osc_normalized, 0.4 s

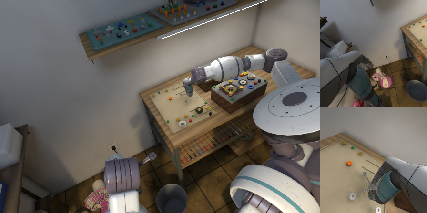R 812 -259 61, 0 0 -100, 91 -42 0, 9, tips 22 36 153, 24 77 155, 9 55 80. L 513 456 293, 0 0 -100, -100 0 0, 119, tips 21 14 152, 30 -130 154, 6 -130 154. Base. Camera 130 503 944, 59 -42 -69, -69 -71 -16

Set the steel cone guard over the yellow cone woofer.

[0.003, -0.134, 0.328, 0.000, -0.001, 0.008, 1.00, 0.000, 0.000, 0.000, 0.000, 0.000, 0.000, 0.000, 0.000, 0.000, 0.000, 0.000, 0.000, 0.000, 0.000, 0.000, -1.00, 0.000, 0.000, 0.000, 0.000, 0.000, 0.000, 0.000, 0.000, 0.000, 0.000, 0.000, 0.000]
